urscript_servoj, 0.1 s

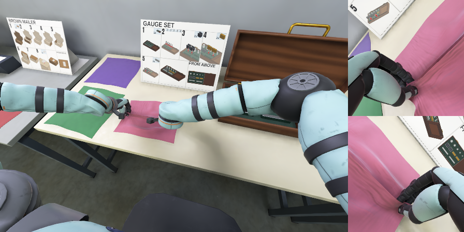R joints 101 10 -101 86 -150 81 -93, 471 117 13, 0 0 -100, 100 4 0, 0, tips 7 36 102, 17 44 104, 3 50 105. L joints 72 89 -95 121 45 -48 96, 462 346 12, 1 0 -100, -100 -4 -1, 0, tips 14 -35 103, 19 -47 105, 4 -44 104. Torso joints 238. Base. Head 14 46. Camera 137 22 514, 57 17 -80, 25 -97 -3
servoj([1.7700, 0.1754, -1.7705, 1.4961, -2.6171, 1.4213, -1.6273]) # right
rq_move(255) # right
set_thumb([0.007, 0.036, 0.102]) # right
set_index([0.017, 0.044, 0.104]) # right
set_middle([0.003, 0.050, 0.105]) # right
servoj([1.2611, 1.5615, -1.6570, 2.1045, 0.7917, -0.8332, 1.6789]) # left
rq_move(255) # left
set_thumb([0.014, -0.035, 0.103]) # left
set_index([0.019, -0.047, 0.105]) # left
set_middle([0.004, -0.044, 0.104]) # left
set_torso([0.238])
set_base([0.000, 0.000, 0.0000])
set_head([0.2501, 0.8005])

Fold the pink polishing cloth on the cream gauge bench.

servoj([1.7829, 0.1866, -1.7649, 1.5116, -2.6077, 1.4279, -1.6306]) # right
set_thumb([0.016, 0.062, 0.088]) # right
set_index([0.016, 0.029, 0.095]) # right
set_middle([0.004, 0.038, 0.100]) # right
servoj([1.2756, 1.5756, -1.6553, 2.1174, 0.8184, -0.8418, 1.6638]) # left
set_thumb([0.017, -0.062, 0.088]) # left
set_index([0.016, -0.027, 0.094]) # left
set_middle([0.004, -0.036, 0.100]) # left
set_base([0.000, 0.000, 0.0001])
